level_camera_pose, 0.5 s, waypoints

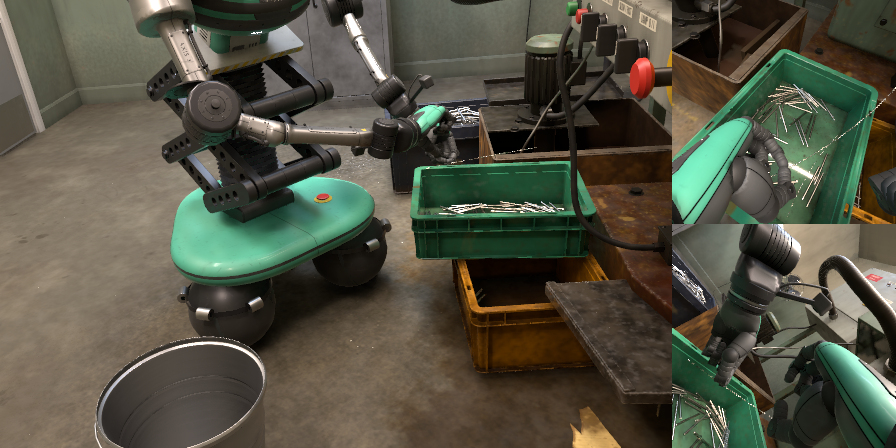R 189 499 1320, 65 68 34, 27 -62 74, 13, tips 17 27 106, 17 67 108, 7 44 74, -10 40 65, -21 39 59. L 199 589 1385, 16 77 -62, -76 -30 -57, 0, tips 18 -39 106, 19 -51 108, 6 -45 64, -10 -42 58, -22 -41 52. Camera 952, -5 46 89, 99 10 0
R547625580565568534527438574013t500500500i500500500m500500500r500500500l500500500 L550647596516577438424470443000t500500500i500500500m500500500r500500500l500500500

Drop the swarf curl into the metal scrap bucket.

R554631584565568534527438574013 L548645596513575435422467446001t500497499i501504497l501501500
